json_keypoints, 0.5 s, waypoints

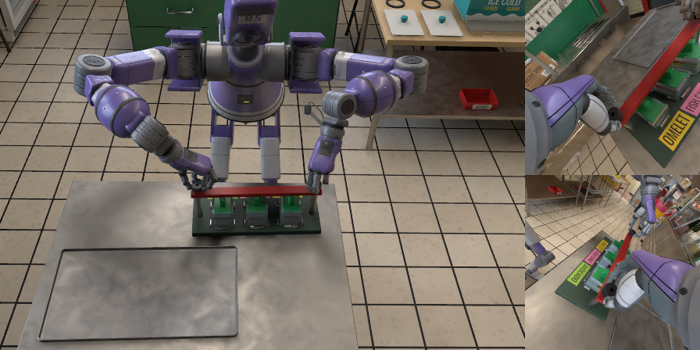R 500 -121 962, 0 -1 -100, -8 100 -1, 24, tips 14 25 124, 24 64 126, 6 64 125, -10 41 58. L 487 197 962, -1 1 -100, -94 34 1, 24, tips 15 -27 124, 23 -66 126, 6 -66 126, -10 -41 58. Base. Camera 1535 15 2019, -71 2 -70, 1 100 3
{"right": {"points": [499.9, -120.4, 1082.4, 501.5, -143.4, 962.6, 498.0, -99.2, 962.3], "thumb": [14.4, 24.8, 124.3], "index": [24.2, 63.7, 125.7], "middle": [6.3, 64.5, 125.3], "ring": [-9.9, 41.3, 58.1]}, "left": {"points": [487.7, 195.7, 1082.4, 465.9, 204.2, 962.7, 507.6, 188.9, 962.2], "thumb": [14.7, -26.5, 124.2], "index": [23.4, -65.7, 125.6], "middle": [6.0, -66.0, 125.5], "ring": [-9.9, -40.8, 58.2]}, "base": [0.0, 0.0, 0.000]}

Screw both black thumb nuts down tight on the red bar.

{"right": {"points": [500.1, -122.0, 1082.6, 489.3, -132.4, 962.7, 510.4, -112.2, 962.6], "thumb": [16.2, 34.8, 122.2], "index": [23.0, 57.3, 123.9], "middle": [6.0, 59.0, 123.3], "ring": [-9.9, 42.0, 56.4]}, "left": {"points": [486.5, 195.2, 1082.2, 481.6, 209.4, 962.2, 491.0, 181.2, 962.2], "thumb": [16.1, -36.9, 122.2], "index": [22.8, -60.3, 124.2], "middle": [6.0, -60.4, 123.5], "ring": [-9.9, -41.6, 56.6]}, "base": [0.0, -0.1, 0.000]}
